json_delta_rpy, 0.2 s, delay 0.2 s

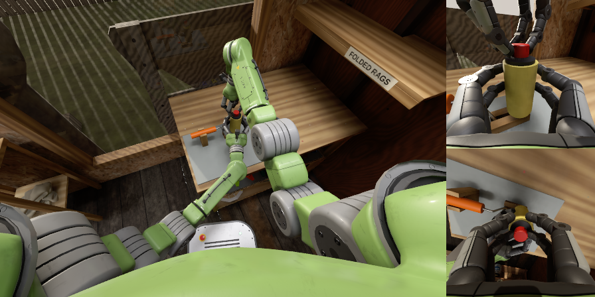R 613 -105 948, -1 0 -100, 57 -82 -1, 16, tips 18 -16 146, 18 16 146, -18 19 147, -18 -19 147. L 595 -117 892, 99 -12 0, -12 -99 0, 47, tips 18 31 146, 18 -33 146, -18 -33 146, -18 31 146. Base. Camera 100 -7 1513, 49 -5 -87, -10 -100 0

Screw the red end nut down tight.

{"right": {"position": {"x": -0.8, "y": -7.5, "z": -0.4}, "rotation": {"roll": -0.3, "pitch": -0.2, "yaw": -25.8}, "grip": 0.00, "thumb": {"thumb_x": 0.0, "thumb_y": 1.2, "thumb_z": -0.7}, "index": {"index_x": 0.0, "index_y": -0.9, "index_z": -0.3}, "middle": {"middle_x": 0.0, "middle_y": -2.2, "middle_z": -1.1}, "ring": {"ring_x": 0.0, "ring_y": 2.2, "ring_z": -1.1}}, "left": {"grip": 0.25}}
